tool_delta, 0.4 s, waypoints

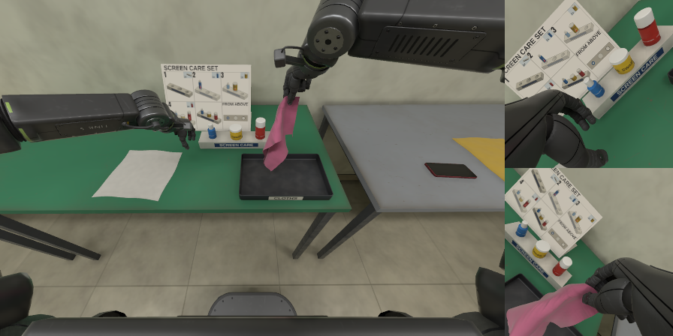R 100 218 415, 1 100 1, -10 -1 100, 0, tips 13 49 101, 20 58 105, 6 58 104, -8 36 47, -18 35 43. L -221 384 457, 0 100 0, -7 0 -100, 34, tips 13 -16 105, 20 -63 105, 6 -62 105, -8 -34 56, -18 -32 50. Base. Head 0 49. Camera 535, 0 75 66, 100 0 0

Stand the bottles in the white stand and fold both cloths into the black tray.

R500500500t501507496i499492498m500495498r500500500l500500500 L500500500500500500501t500500500i500500500m500500500r499500500l500500499 B500500500
